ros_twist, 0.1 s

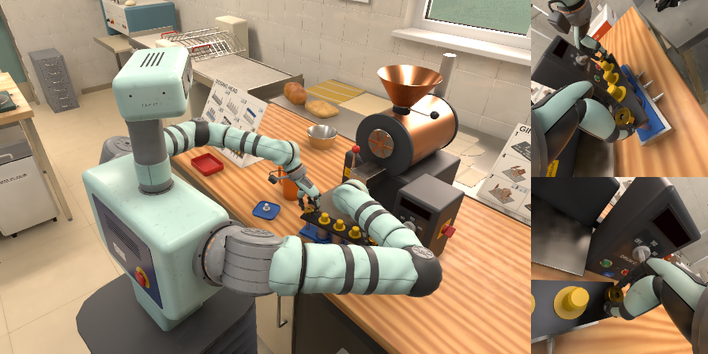R 505 -249 125, 0 0 -100, 80 -60 0, 13, tips 13 21 104, 12 57 105, 5 37 58. L 477 -30 125, 0 1 -100, -25 97 1, 13, tips 12 -22 104, 13 -59 105, 5 -37 59. Base. Camera -247 -559 870, 58 58 -57, 70 -71 -1

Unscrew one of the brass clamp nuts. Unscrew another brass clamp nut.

right_twist: {linear: {x: -0.001, y: -0.005, z: -0.004}, angular: {x: 0.02, y: 0.05, z: 2.06}}
right_gripper: {position: 0.000}
right_thumb: {thumb_x: 0.000, thumb_y: 0.000, thumb_z: 0.000}
right_index: {index_x: 0.000, index_y: 0.000, index_z: 0.000}
right_middle: {middle_x: 0.000, middle_y: 0.000, middle_z: -0.013}
left_twist: {linear: {x: -0.005, y: -0.003, z: 0.001}, angular: {x: 0.01, y: 0.02, z: 1.99}}
left_gripper: {position: 0.000}
left_thumb: {thumb_x: 0.005, thumb_y: -0.025, thumb_z: -0.006}
left_index: {index_x: 0.005, index_y: 0.019, index_z: -0.009}
left_middle: {middle_x: 0.000, middle_y: 0.000, middle_z: -0.013}
cmd_vel: {linear: {x: 0.000, y: 0.000}, angular: {z: 0.00}}
